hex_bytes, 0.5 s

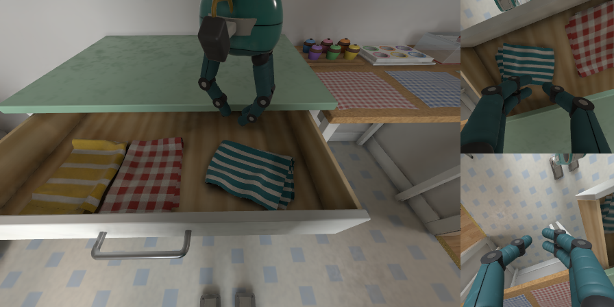R 398 148 78, 0 100 1, -93 0 36, 16, tips 0 -17 146, 12 16 147, -12 16 146. L 8 154 213, -1 100 2, -94 -2 35, 16, tips 0 17 145, 12 -16 147, -12 -16 147. Base. Head 0 52. Camera 1037, 0 78 62, 100 0 0

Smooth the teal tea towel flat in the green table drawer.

800800800800800800E0B800800800800800800800800800800800800800800800E058008008008008008008008008007F37B37E9800800
